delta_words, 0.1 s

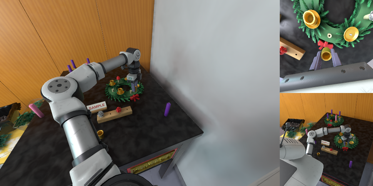R -35 380 536, 1 100 0, 35 0 94, 30. Base. Head -18 38. Camera 470, 0 62 79, 100 0 0

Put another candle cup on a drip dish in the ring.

R right 1 up 2 away 30 ccw 20 tipleft 1 close 4 B500500500
